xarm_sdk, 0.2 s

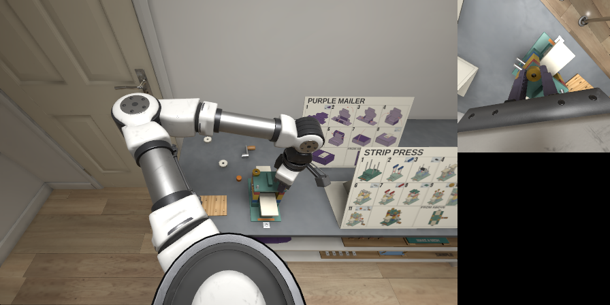R 544 -176 153, 0 0 -100, -79 61 0, 26. Base. Head 0 50. Camera 247 0 670, 64 0 -77, 0 -100 0
arm.set_servo_cartesian([543.7, -175.7, 153.1, -180.0, -0.1, -127.6])
arm.set_gripper_position(198)
base.move(0.0, 0.0, 0.0)
head.move(0.1, 50.1)

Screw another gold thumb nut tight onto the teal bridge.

arm.set_servo_cartesian([544.0, -175.7, 153.2, -180.0, -0.1, -155.4])
arm.set_gripper_position(152)
base.move(0.1, 0.2, 0.0)
